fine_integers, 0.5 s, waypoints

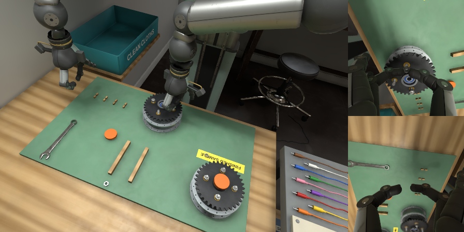R 467 -391 144, 0 1 -100, -98 -20 0, 16, tips 0 -18 128, 23 102 129, 0 16 131, -23 100 131. L 386 -51 105, 0 0 -100, 95 -31 0, 7, tips 0 14 129, 23 -83 142, 0 -11 131, -23 -83 143. Base. Camera 869 65 626, -64 -15 -76, -34 94 10
46674,-39055,14390,-24339,19813,75,1606,0,-1766,12847,2303,10246,12893,0,1610,13052,-2303,10038,13120,38598,-5066,10537,-25449,-18397,42,704,0,1410,12879,2303,-8252,14244,0,-1064,13052,-2303,-8338,14266,0,0,0

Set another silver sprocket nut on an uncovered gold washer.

46694,-39072,14381,-24476,19776,81,1609,0,-1789,12849,2303,10335,12863,0,1517,13036,-2303,10303,12855,38598,-5066,9537,-25426,-18404,-50,0,0,1160,12727,2303,-8216,14261,0,-583,12822,-2303,-8374,14250,45,41,3
